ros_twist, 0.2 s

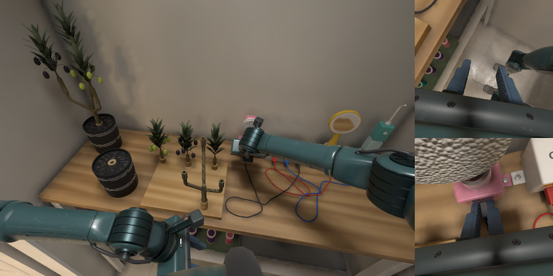R 641 -55 37, 56 -1 -83, -3 -100 0, 12. L 270 49 55, 13 -53 -84, -97 -25 0, 42. Base. Head 8 42. Camera 111 12 580, 73 11 -67, 14 -99 0

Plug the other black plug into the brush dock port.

right_twist: {linear: {x: 0.000, y: 0.002, z: 0.000}, angular: {x: 0.00, y: -0.01, z: 0.00}}
right_gripper: {position: 0.022}
left_twist: {linear: {x: 0.000, y: 0.000, z: 0.000}, angular: {x: 0.00, y: 0.00, z: 0.00}}
left_gripper: {position: 0.042}
cmd_vel: {linear: {x: 0.000, y: 0.000}, angular: {z: 0.00}}
head: {pan: 0.00, tilt: 0.00}
